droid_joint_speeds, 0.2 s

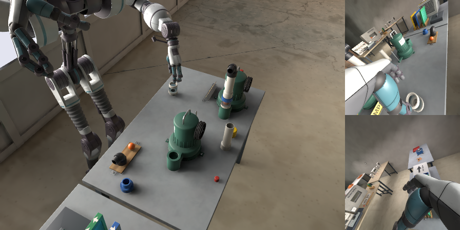R joints 21 121 25 125 -99 70 -25, 618 -372 784, 79 34 -51, 22 -93 -28, 119, tips 21 -14 152, 30 130 154, 6 130 155. L joints -35 49 29 139 59 -53 -11, 336 373 151, 1 0 -100, -86 51 0, 74, tips 22 -11 153, 34 -105 155, 9 -105 154. Torso joints 515. Base. Camera 1171 -657 1125, -45 55 -70, 77 64 1

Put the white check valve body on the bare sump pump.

[0.01, -0.01, 0.00, 0.01, 0.00, 0.01, 0.00, 0.00, 0.000, 0.000, 0.000, 0.000, 0.000, 0.000, 0.000, 0.000, 0.000, -0.03, -0.03, 0.01, 0.01, -0.01, 0.01, -0.02, 0.38, 0.000, 0.000, 0.000, 0.000, 0.000, 0.000, 0.000, 0.000, 0.000, 0.000, 0.000, 0.000, 0.00]
